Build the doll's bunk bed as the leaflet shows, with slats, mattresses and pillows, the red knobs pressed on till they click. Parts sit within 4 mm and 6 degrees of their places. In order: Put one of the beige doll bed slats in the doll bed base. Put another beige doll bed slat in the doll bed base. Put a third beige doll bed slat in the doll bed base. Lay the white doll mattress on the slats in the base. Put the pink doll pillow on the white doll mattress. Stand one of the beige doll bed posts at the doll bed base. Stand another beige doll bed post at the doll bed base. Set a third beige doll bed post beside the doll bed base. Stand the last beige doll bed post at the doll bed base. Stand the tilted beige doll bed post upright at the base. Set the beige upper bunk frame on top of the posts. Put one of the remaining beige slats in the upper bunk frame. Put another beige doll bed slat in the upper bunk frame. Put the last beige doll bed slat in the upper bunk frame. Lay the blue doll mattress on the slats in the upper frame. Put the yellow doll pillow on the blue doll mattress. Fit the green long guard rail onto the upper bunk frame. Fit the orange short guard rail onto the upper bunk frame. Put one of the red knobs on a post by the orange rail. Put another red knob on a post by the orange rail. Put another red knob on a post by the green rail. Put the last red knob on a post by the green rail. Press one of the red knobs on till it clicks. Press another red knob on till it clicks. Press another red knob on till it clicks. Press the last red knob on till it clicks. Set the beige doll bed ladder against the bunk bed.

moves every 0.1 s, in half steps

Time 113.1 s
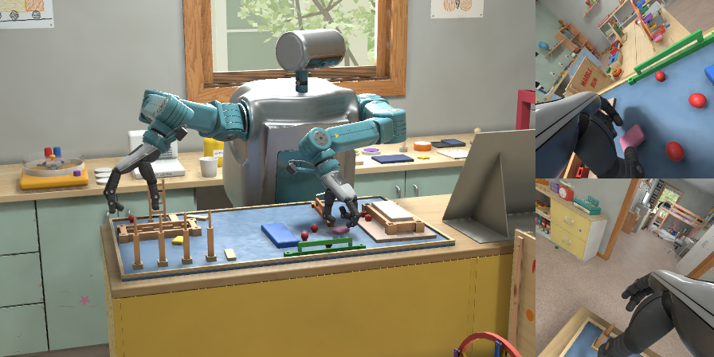C514 R424611641506597475403500474068t515501625i522593626m506575621e428572731 L543643699500600500432500573024t516480606i517426607m506456574e583591764

Rt500487498i494510499m500468458
Ri496508498m501486470
Rt500496499m501496484
Rm501499492
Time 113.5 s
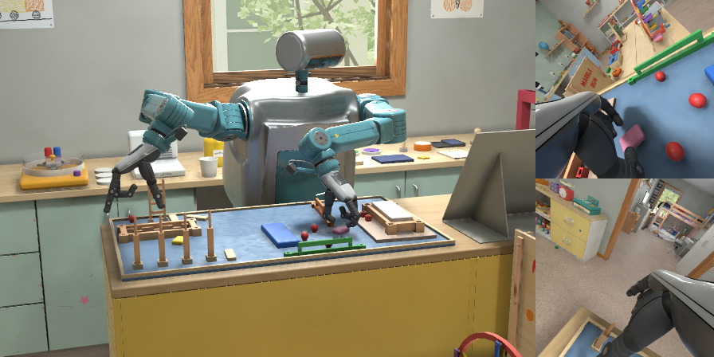C514 R424611641506597475403500474071t515488623i516605624m506543577e428572731 L543643699500600500432500573024t516480606i517426607m506456574e583591764

hold
R500506500t500505501i499495501m500500498 L500506500
R500514500t500510501i499489502 L500518500
R500528500t500511501i500485501 L500524500
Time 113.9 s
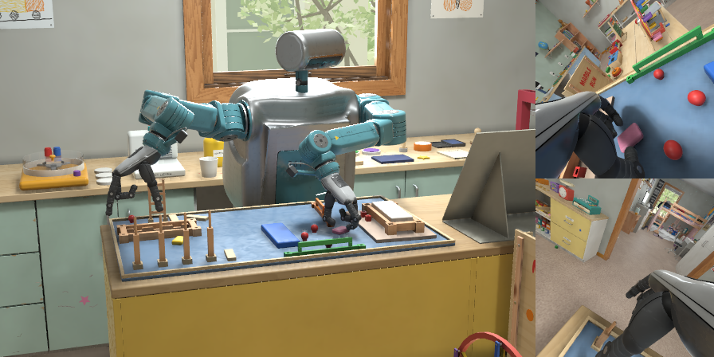C514 R424613641506597475403500474061t515495624i515598625m506543574e427572731 L543645699500600500432500573024t516480606i517426607m506456574e583592764

R500544500t500513500i500486500 L500520500
R500548500t500512500i500488500 L500512500t501495500i500505500
R500536500t500512500i500488500 L500508500
R500520500t500513500i500487500
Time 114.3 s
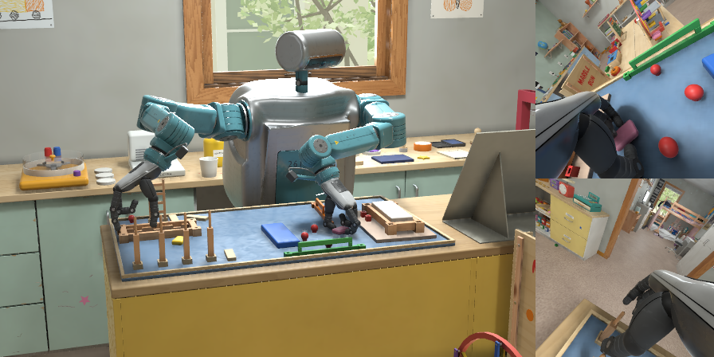C514 R424621641506597475403500474039t515509624i515582625m506543574e426575731 L543648699500600500432500573018t517476606i517430607m506456574e583594764

R500508500t500512500i500488500 Li500504500
Rt500510500i500488500 Lt500499500i500504501
Rt500509500i500495500 Lt500499500i500504500
Rt500508500i500495500 Lt500498500i500505500
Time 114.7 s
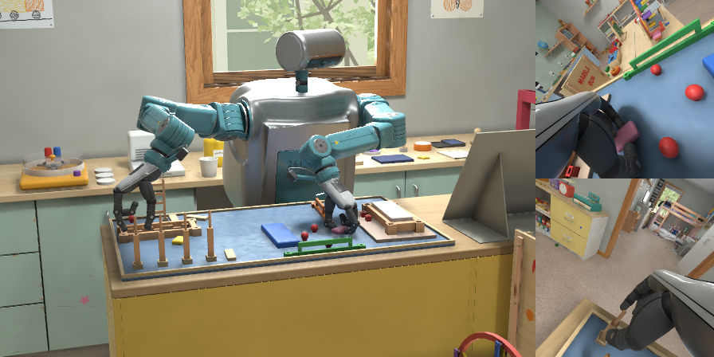C514 R424622641506597475403500474021t515521625i515570625m506543574e426576731 L543648699500600500432500573015t517474606i517433608m506456574e583594764

Rt500500499i500497500 Lt501497500i501505500
Rt501504499i501491499m500500498 Lt500499499i500502499
Rt500502500i500498500m500501500 Lt500496498i501504498m500500497
Rt500505500i500497499m500500499 L500500500t500494497i501506497
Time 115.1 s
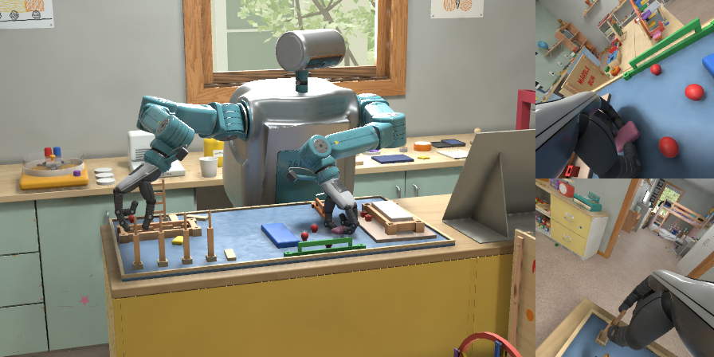C514 R424622641506597475403500474014t516525624i516565625m506544573e426576731 L543648699500600500432500573013t517474606i518434607m506456573e583594764

Rt499502500i499503500m500500501 L503488500m500500497
L507472499500502500500t500493498i501508497m500500497
L526454499500510500500m500500497
L548442497500520500500m500500497
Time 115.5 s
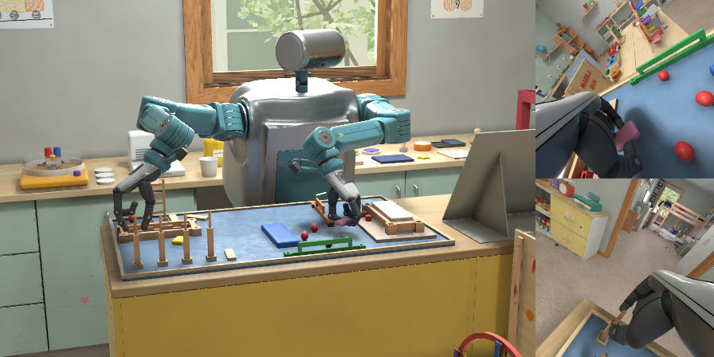C514 R424622641506597475403500474014t515527624i515567625m506543574e426576731 L546641699500600500436500576013t517473606i517434608m506456569e586591764

L571444496500530500500m500500497
L587454496502536499500e599470528
L595466496502540499500m500500497e605480538
L598476496500542500500e598486542
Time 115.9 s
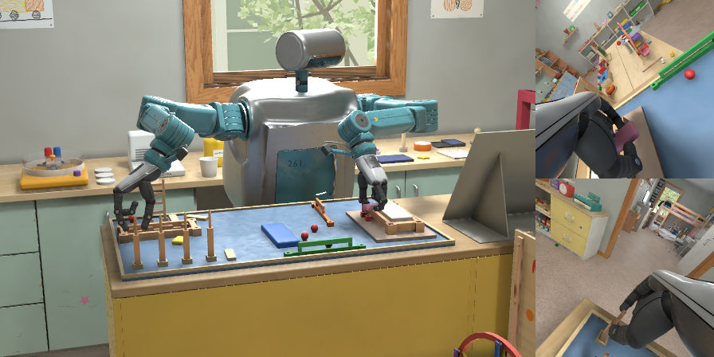C514 R424622641506597475403500474014t515527624i515567625m506543574e426576731 L565632698501600500458500591013t517473607i517434608m506456566e606585769

L592488496500538500500m500500497
L580498497500534500500
L553512496501522502500
L527518497500512500500m500499499
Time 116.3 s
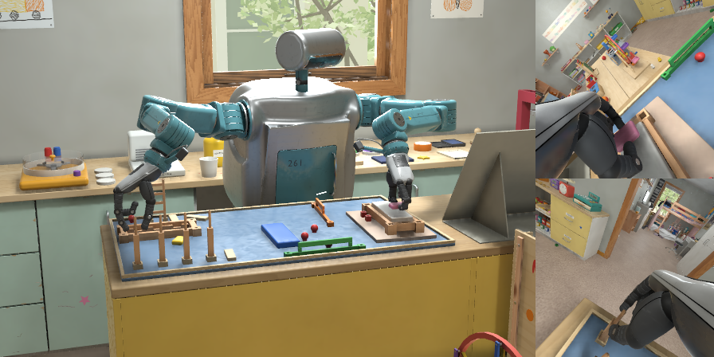C514 R424622641506597475403500474014t515527624i515567625m506543574e426576731 L579632697501600500478500598013t517473607i517434608m506456564e620586777

L510512499
hold
L500500500
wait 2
R501514502500498500500 L500506500500500503500
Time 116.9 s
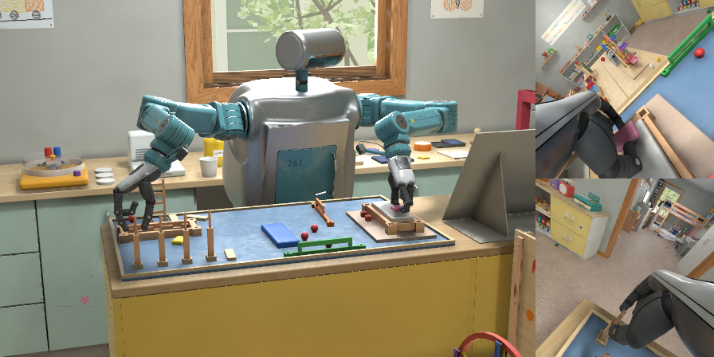C514 R424622641506597475403500474014t515527624i515567625m506543574e426576731 L580633697501600500479500598013t517473607i517434608m506455563e622587778

R503528500500496500500 L500512500498502504500
R502530499 L500514500
R502522499t500501501i500499501 L500512500
R500514500t500503501i500497501
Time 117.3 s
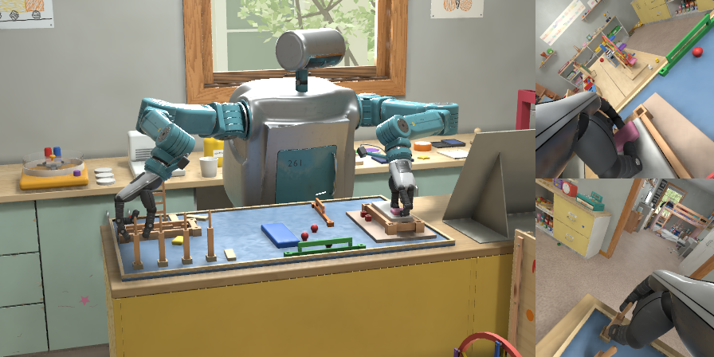C514 R424627641507597475404500473014t515527624i515567625m506543574e425578731 L580636697499600499480501598013t517473607i517434608m506455563e622589778

Rt500504500i500496500
Rt500505500i500493500
Rt500506500i500493500
hold
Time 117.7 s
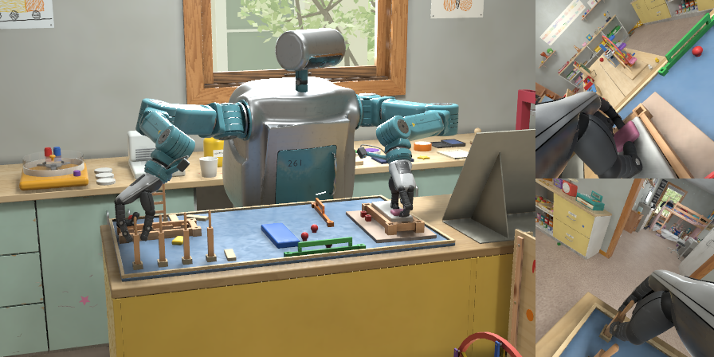C514 R424628641507597475404500473006t515532625i515561626m506543574e425578731 L580636697499600499480501598013t517473607i517434608m506455563e622589778

Rt500505500i501493500
Rt500505500i501493500
Rt500504499i501495498
R500502500t501509497i502491496m500500498
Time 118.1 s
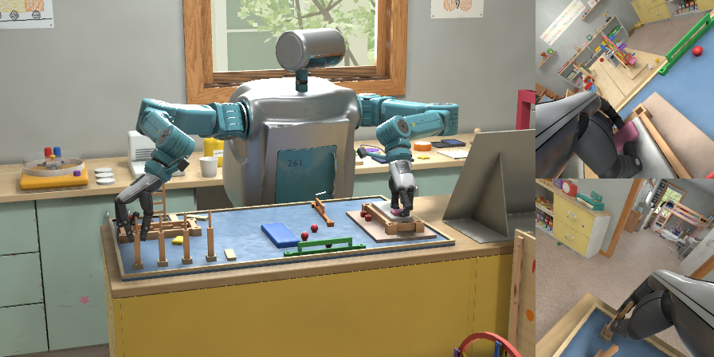C514 R424628641507597475404500473001t515534625i516557627m506543574e425578731 L580636697499600499480501598013t517473607i517434608m506455563e622589778

Rt501514495i502487494m500500497
hold
R500492500i502486495m500500497 Lt500497499i501504499
R500480500m500500497 Lt500500499i500501500
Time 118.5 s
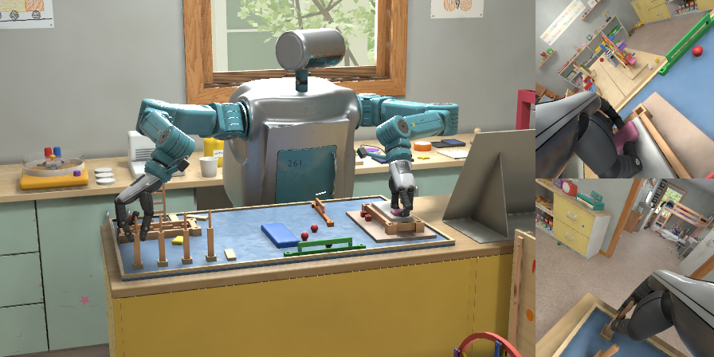C514 R424628641507597475404500473000t515535624i516557626m506544571e425578731 L580636697499600499480501598013t517473607i517434608m506455563e622589778

R500456500t502512496i502487496m500500497 L500498500t500501500i500499500
R501428502m500500497e505470503 L500496500t500502500i500498500e500498500
R507408502500498500500m500500497e508460503 L500492503t500503500i500497499e503492500
R515398505500496500500t501511496m500500497e514458504 L501484507500502500500t500504501i500497500
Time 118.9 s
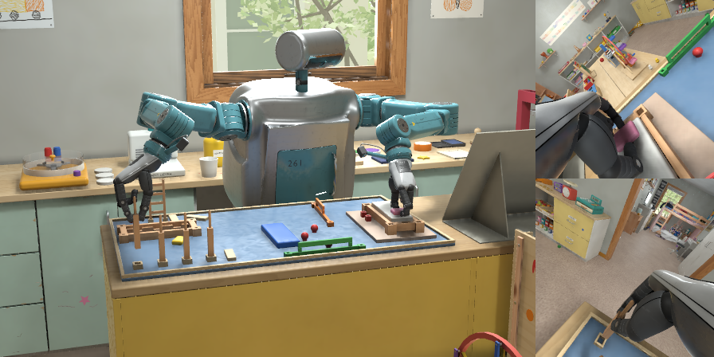C514 R425614641507596474404500472000t515535624i516557626m506544568e426572732 L579635697499600499480501598016t517475606i517432608m506455563e623588778

R533400511502490499500 L504472520500510500500t499504500i499496500m500501504
R554408516500484500500i502488496m500500497 L509460543500524500500t499502500m500502507
R574426523500480500500 L513458569500536500500m500501509
R588442527500476500500 L515462583500544500500
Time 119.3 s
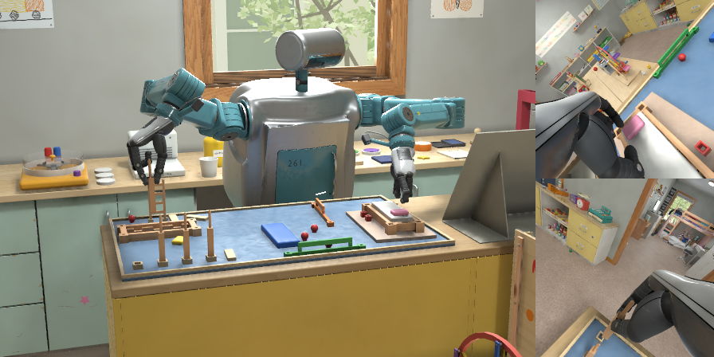C514 R435595645510596475407500462000t515535624i516557626m506544564e428565733 L581628706499600499495501600021t516478607i517428608m506457569e630585785

R595458529500474500500t502511497m500501498e505476509 L515468590500548500500m500499504
R597472532500472500500e508478503 L517474592503550500500m500500502
R600482532502470499500e508482503 L518478593503550500500m500500502
R603490532502470499500e514484498 L517482595503550500500
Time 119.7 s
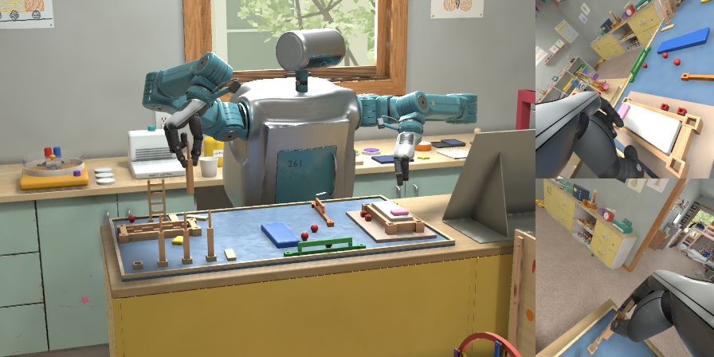C514 R454589650514596477415500447001t515535624i516557626m506545563e430561734 L584623723500600499526501597021t516478607i517428608m506457573e642585801

R603494532500470500500 L515484596501550502500
R603500532500470500500 L517486595501550502500
R603504529502470499500 L517486595503550500500
R603508529502470499500e529488491 L517488595503552500500
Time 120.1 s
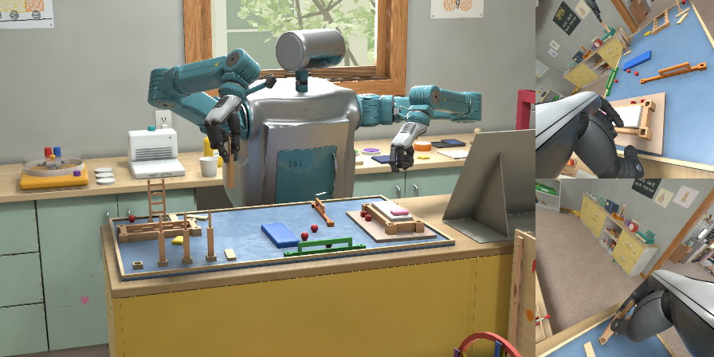C514 R478588658519597482431500428001t515535624i516557626m506545563e434559733 L588619745500600499562501579021t516478607i517428608m506457574e650587817

R603510532502470499500 L517490595502552499500
R603512532502472499500 L517490595500550500500
R601514531500472500500 L517492595503550500500
R601518531500470500500e540492488 L517494595503552500500e506500564
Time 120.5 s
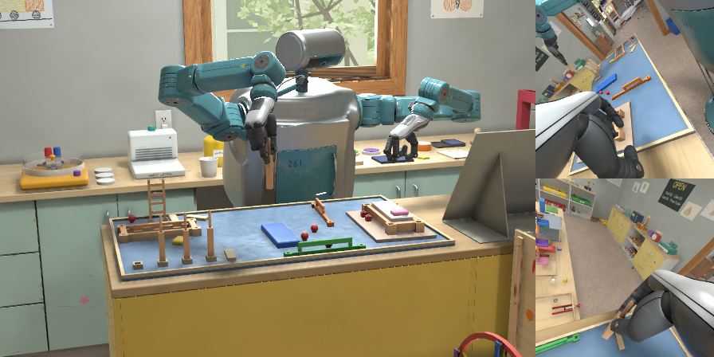C514 R500590665522597486448500415001t515535624i516557626m506545563e441557730 L592617765500600499586500551021t516478607i517428608m506457574e653589832

R601518531502470499500e543492489 L517498592503550500500
R601518531502470499500e549496486 L514502586503546500500
R601520531500470500500e549500486 L511508567503536500500
R601522531499472498500e550502488 L509514543501524502500
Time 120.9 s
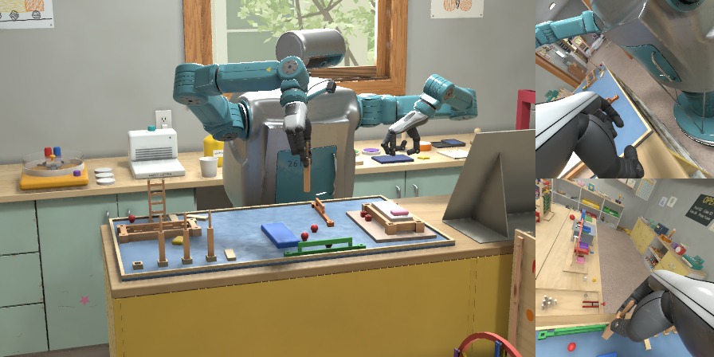C514 R522594671524597492468500405001t515535624i516557626m506545563e451556727 L595617782500600499598500521021t516478607i517428608m506457574e653589844

R601522531500472497500e555502489 L504514523501512502500
R601524531502472499500
R601526531500470500500
R599530530499470498500
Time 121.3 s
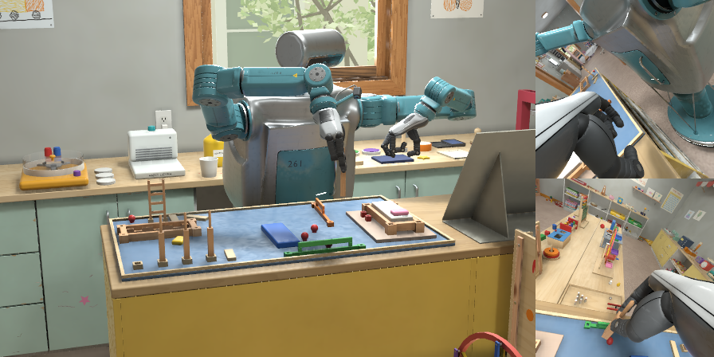C514 R544600678525597497488501401001t515535624i516557626m506545563e464557725 L595619785500600499599500516021t516478607i517428608m506457574e653589846

R597536529499472498500
R596540527500474500500e565520496
R589548526500476500500e561518500
R576556523500478497500
